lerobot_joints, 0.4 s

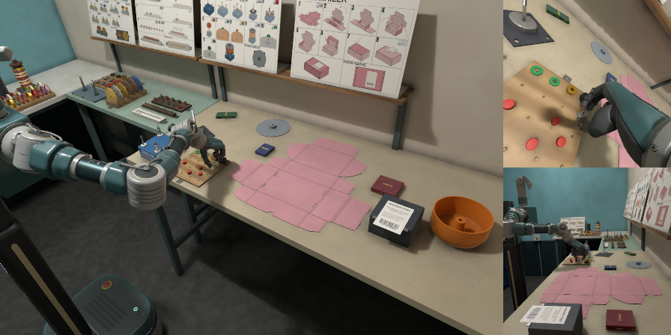R joints 57 71 -66 105 52 -56 45, 559 -322 41, 1 0 -100, 100 -6 1, 26, tips 15 27 125, 24 67 125, 6 67 125, -10 40 66, -22 40 59. Torso joints 651. Base. Camera -199 -1174 834, 60 53 -60, 60 -79 -9
{"j1.pos": 56.8, "j2.pos": 71.2, "j3.pos": -66.3, "j4.pos": 105.3, "j5.pos": 52.2, "j6.pos": -56.2, "j7.pos": 44.7, "grip.pos": 27, "thumb_x.pos": 14.6, "thumb_y.pos": 26.5, "thumb_z.pos": 124.6, "index_x.pos": 23.8, "index_y.pos": 67.4, "index_z.pos": 125.4, "middle_x.pos": 5.7, "middle_y.pos": 67.4, "middle_z.pos": 124.8, "ring_x.pos": -10.1, "ring_y.pos": 40.1, "ring_z.pos": 65.9, "little_x.pos": -21.8, "little_y.pos": 39.5, "little_z.pos": 59.5, "t1.pos": 651.3, "forward.pos": 0.0, "left.pos": 0.0, "turn_left.pos": 0.0}

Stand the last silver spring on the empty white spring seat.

{"j1.pos": 55.9, "j2.pos": 70.8, "j3.pos": -66.6, "j4.pos": 104.9, "j5.pos": 51.2, "j6.pos": -55.1, "j7.pos": 45.3, "grip.pos": 27, "thumb_x.pos": 14.7, "thumb_y.pos": 26.0, "thumb_z.pos": 124.6, "index_x.pos": 23.8, "index_y.pos": 67.7, "index_z.pos": 125.4, "middle_x.pos": 5.7, "middle_y.pos": 67.8, "middle_z.pos": 124.8, "ring_x.pos": -10.2, "ring_y.pos": 40.0, "ring_z.pos": 65.0, "little_x.pos": -21.6, "little_y.pos": 39.6, "little_z.pos": 59.3, "t1.pos": 651.3, "forward.pos": 0.0, "left.pos": -0.1, "turn_left.pos": 0.0}
